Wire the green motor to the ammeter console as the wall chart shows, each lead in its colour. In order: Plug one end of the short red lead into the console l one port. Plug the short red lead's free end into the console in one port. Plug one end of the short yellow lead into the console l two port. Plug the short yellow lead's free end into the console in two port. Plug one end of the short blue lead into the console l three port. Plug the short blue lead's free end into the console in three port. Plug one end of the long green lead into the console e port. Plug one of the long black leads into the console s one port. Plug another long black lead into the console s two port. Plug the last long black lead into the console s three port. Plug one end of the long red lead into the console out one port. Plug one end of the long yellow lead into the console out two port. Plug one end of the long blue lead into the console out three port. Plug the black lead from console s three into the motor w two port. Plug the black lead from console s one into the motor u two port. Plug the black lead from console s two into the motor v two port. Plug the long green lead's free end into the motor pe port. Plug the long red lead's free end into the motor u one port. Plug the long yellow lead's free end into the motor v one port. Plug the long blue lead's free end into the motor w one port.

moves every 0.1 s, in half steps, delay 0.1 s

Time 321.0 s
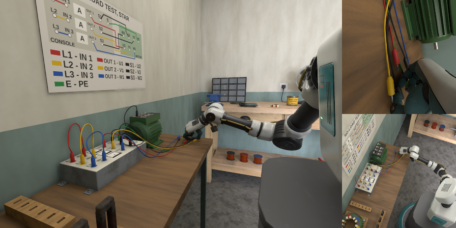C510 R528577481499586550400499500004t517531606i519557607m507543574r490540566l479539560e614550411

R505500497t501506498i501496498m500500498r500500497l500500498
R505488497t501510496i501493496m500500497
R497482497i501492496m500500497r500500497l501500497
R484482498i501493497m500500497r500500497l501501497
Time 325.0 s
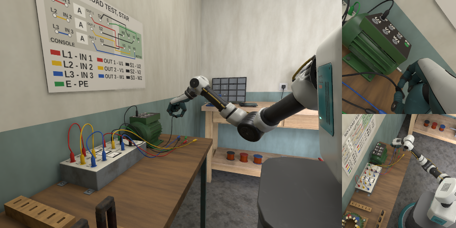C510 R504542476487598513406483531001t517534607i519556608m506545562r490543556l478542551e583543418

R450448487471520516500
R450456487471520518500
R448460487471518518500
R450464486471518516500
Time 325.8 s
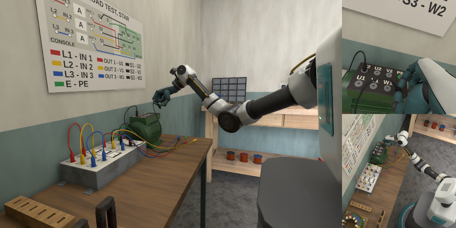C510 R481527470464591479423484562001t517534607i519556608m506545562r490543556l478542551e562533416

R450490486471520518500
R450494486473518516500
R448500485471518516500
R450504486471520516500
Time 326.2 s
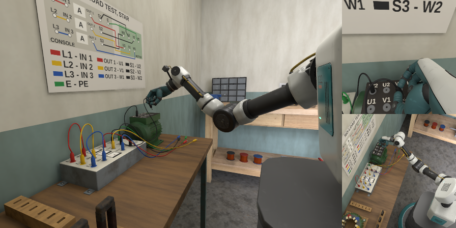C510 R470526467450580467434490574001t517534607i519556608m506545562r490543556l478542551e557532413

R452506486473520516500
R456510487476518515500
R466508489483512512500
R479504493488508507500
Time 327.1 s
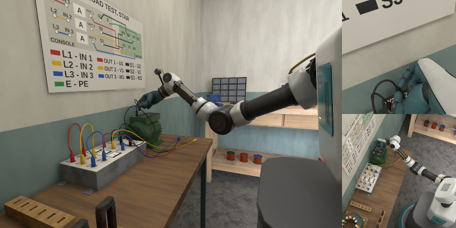C510 R458528464435564459447500585001t517534607i519556608m506545562r490543556l478542551e551533408

R502498499501500502500
R507504498504500509500
R511510497506500516500
R509512496505500512500
R500506498
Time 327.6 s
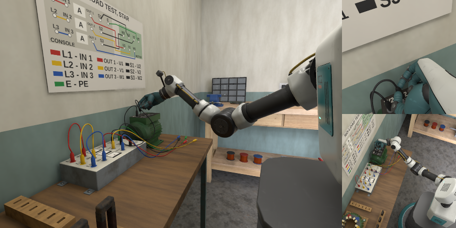C510 R459530464432561461447495585001t517534607i519556608m506545562r490543556l478542551e554537408

R496502499
R497504497
R499504498
R500504498
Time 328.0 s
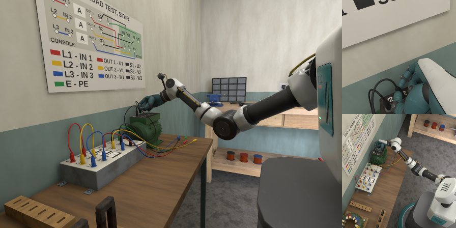C510 R458531465430560461447493585001t518534607i519556608m506545562r490543556l478542551e555538408

R506502500507500489500i502492495
R512502501511500480500t501510495i502491494
R508504500510500484500t501512494i502489494
R504504499t501513493i502488493
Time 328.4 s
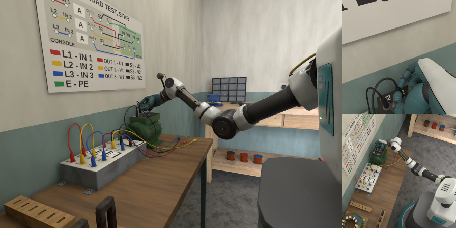C510 R460532465435567464446493584001t518534607i519556607m506545562r490543556l478542551e553537407

Rt501515492i503487492
Rt501516491i503486491
R500498498
hold
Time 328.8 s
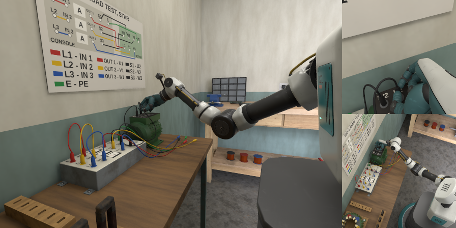C510 R460533465436568465446493584001t519534607i519556607m506545562r490543556l478542551e553537407

hold
hold
hold
hold
R500502498
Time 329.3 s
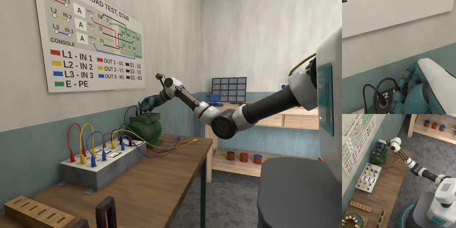C510 R460533465436568465446493584001t519534607i519556607m506545562r490543556l478542551e553537407

R502510499t501522486i504481487
R503516497t501523485i504480486
R502520499
R500516498
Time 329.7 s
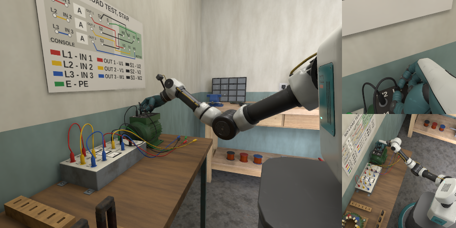C510 R460535465436568465446493584001t519534607i519556608m506545562r490543556l478542551e554538407

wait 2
R499504496t500513493i502489493
R499500496t500500499i500499500
R499496496t500498500i500502500
R499490496t500496500i500504500
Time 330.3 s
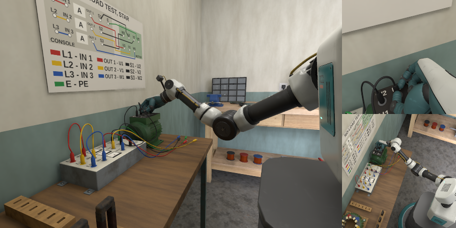C510 R461535466436568465446493584001t519534607i519555608m506545562r490543556l478542551e554538407

R500482494
R500474492
R498472491t499501500i499503500m500499504r500500503l500499501
R498472491t498506499i500496500m500499512r500498510l501497509
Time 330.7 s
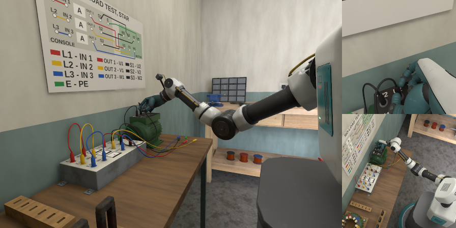C510 R460533465436568465446493584007t519530607i519559608m506545562r490543556l478542551e554537407

R500480494m500499511l501498508
R501488496t499505499
R500492498t500503500i500495500
Ri500495500
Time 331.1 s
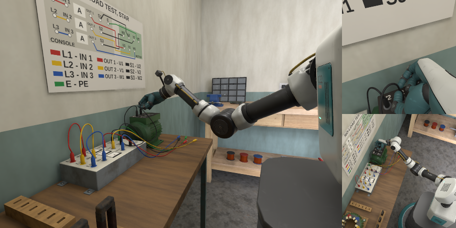C510 R460530464436568465446493584000t517536606i519556608m506543574r490541566l479539559e553536407

Rt500502500
R501498496t500503500i501495499
R501502496t500504500i501495498
R503504497t500505500i501495498
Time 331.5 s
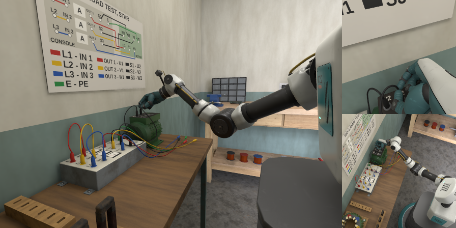C510 R460530465436568465446493584000t518537607i519553609m506544574r490541566l479539559e552536407

R503512497t500501499i500498499
R503522497t501511493i502489492m500500499r500500499l500500499
R501530496t503521485i505480484m500500497r500500497l500500497
R499536498t503527480i506475478
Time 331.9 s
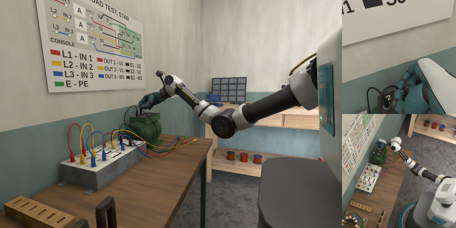C510 R460530464435568465446492584000t519539606i519552608m506544574r490541566l479539559e553537407

R499536498m500500497r500500497
R500542498t503525482i506476481m500500497r500500497l501501498
R502546499m500500497l501501498
R504550499m500500497r500500497l501501498
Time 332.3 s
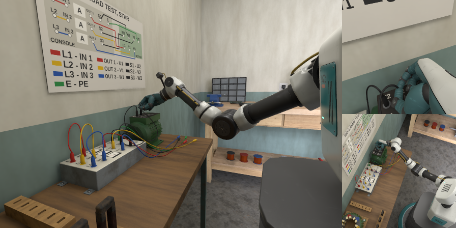C510 R460531464434567466447491584000t519541604i520551606m506544569r490541561l479540556e554537407

R505552497m500500497l500500498
Rm500500497r500501497l500500498
Rm500500497l500500498
Rm500500497r500501498l500501498
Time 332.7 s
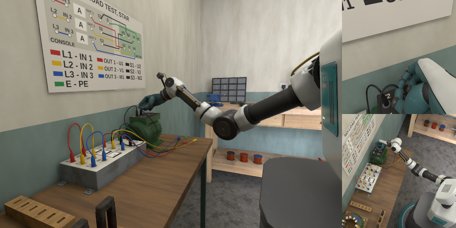C510 R460531464434567466447490584000t519541604i520551606m506544566r490541558l479540553e554538407

Rm500501498r500501498
hold
hold
R500542498t503522485i505479484r499501500
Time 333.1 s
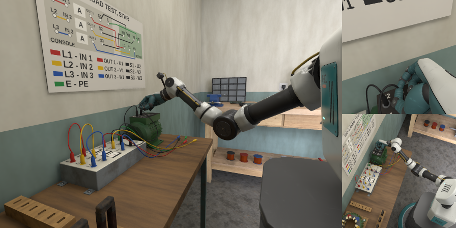C510 R460531464434567466447490584000t519541604i520551606m506545563r490542556l478541551e554538407

R502530499t501510493i502491493m500499504r500499502l501499502
R504516501t499496502i499506500m500500506r500498506l501498506
R509500504t498490503i498512502m500499505r500499505l501498507
R518492509t498488504i498513503m500500507r500499503
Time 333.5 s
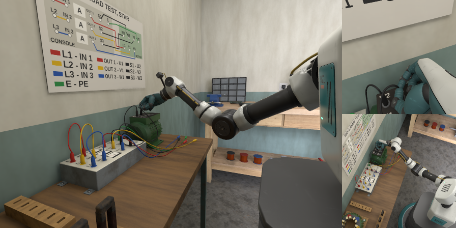C510 R460532465436568465446492584000t519540603i519554605m506544568r490541560l479539555e554537407

R526486511t497488503i498510502r500500502l500500503
R533476508502500499500t499496501i499503501m500500505r500500502
R540474504507498496500t500501500i500499500m500500502r500500502
R552488497513492489500r500500502
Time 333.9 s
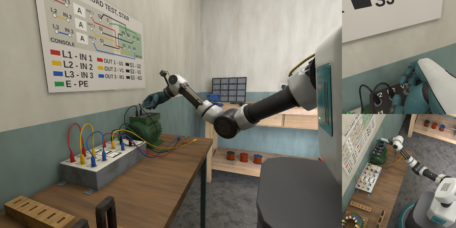C510 R466529468437569466446493584011t517529607i517565608m506544574r490540564l479539559e557537410

R565506494520488484500t500502499r500500502
R572522493526486480500
R574530492528486478500
R570534493529484476500i500499500
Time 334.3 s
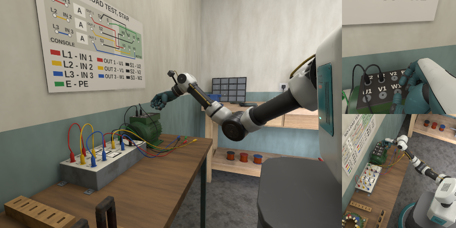C510 R480532467448581472439487578007t517531606i518564608m506544574r490540566l479539559e565541412

R567534494529484476500
R561534496529484476500
R556534497529484476500
R549534500529484476500
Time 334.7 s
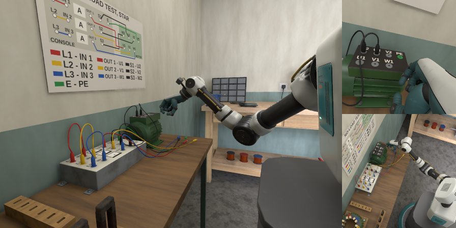C510 R494540467465593486428483568007t517531606i518563608m506544574r490540566l479539559e576545414

R545534501529484476500
R540534504529486476500
R535534507529486476500
R531534510529484476500
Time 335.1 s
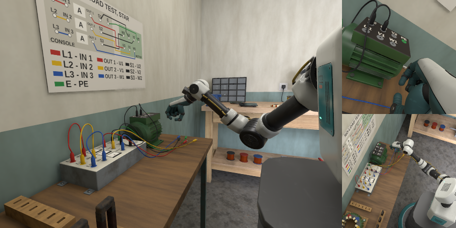C510 R503548469482598502419484556007t517531606i518563608m506544574r490540566l479539559e583549413

R526534511529484476500
R520534511529486476500
R515534514529486476500
R510532517529484476500
